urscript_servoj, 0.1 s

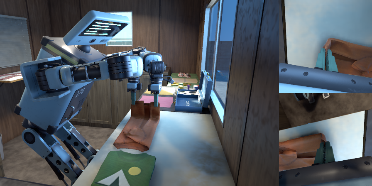R joints 131 8 -97 105 -81 84 -81, 399 34 899, 0 -3 -100, 5 100 -3, 4. L joints 133 14 -104 86 -77 79 66, 531 22 898, 0 -2 -100, -7 -100 2, 6. Torso joints 356. Base. Camera 604 -1037 1256, -15 95 -27, 99 16 -1
servoj([2.2847, 0.1319, -1.6872, 1.8302, -1.4195, 1.4662, -1.4102]) # right
rq_move(247) # right
servoj([2.3192, 0.2371, -1.8096, 1.4978, -1.3431, 1.3795, 1.1490]) # left
rq_move(241) # left
set_torso([0.356])
set_base([0.000, 0.000, 0.0000])

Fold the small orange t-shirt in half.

servoj([2.3238, 0.2009, -1.6703, 1.8868, -1.3804, 1.4735, -1.4241]) # right
rq_move(253) # right
servoj([2.3409, 0.1780, -1.7848, 1.4440, -1.3154, 1.4138, 1.1563]) # left
rq_move(238) # left
